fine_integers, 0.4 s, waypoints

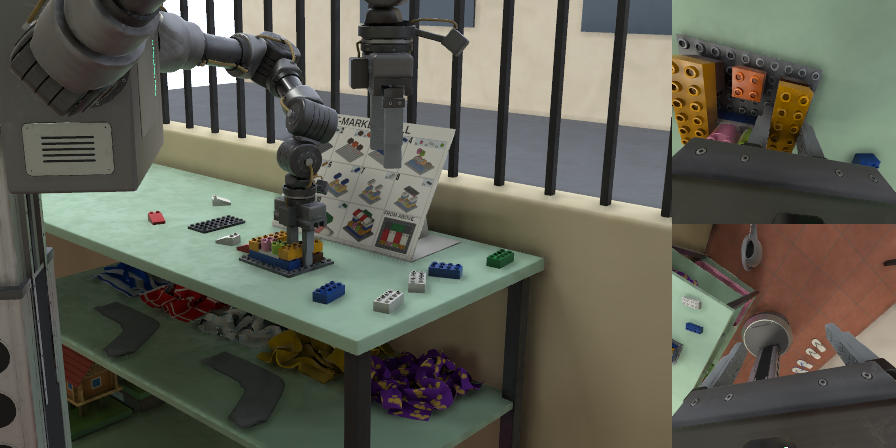R 459 -292 364, 0 0 -100, 0 -100 0, 110. L 380 317 23, 0 0 -100, 63 -77 0, 31. Base. Camera 301 -1313 560, 9 96 -27, 100 -9 0
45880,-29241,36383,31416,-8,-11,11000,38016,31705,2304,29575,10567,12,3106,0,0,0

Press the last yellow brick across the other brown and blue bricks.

45900,-29212,36358,31410,-8,-17,11000,38047,31783,217,29577,10570,2,0,-5,0,-2
